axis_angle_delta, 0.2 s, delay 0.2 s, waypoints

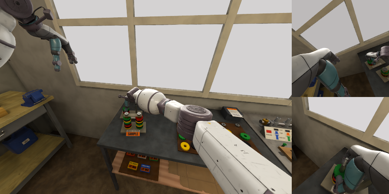R 908 266 82, -6 29 -96, 98 22 1, 29, tips 25 24 135, 24 92 137, 9 56 78. L 668 461 530, 0 0 -100, -99 -17 0, 119, tips 22 14 152, 30 -130 154, 6 -130 154. Base. Camera 172 9 661, 85 9 -52, 10 -99 0

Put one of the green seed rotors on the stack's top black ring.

right position: 0.0 0.0 -0.1; rotation: -0.30 -0.24 0.92 0.3; gripper: 3.3; thumb: -0.1 -0.3 0.5; index: -0.2 0.3 0.6; middle: 0.0 -0.1 0.1
left position: 0.0 0.0 0.0; rotation: -0.89 0.43 -0.15 0.4
base: 0.0 0.0 0.0
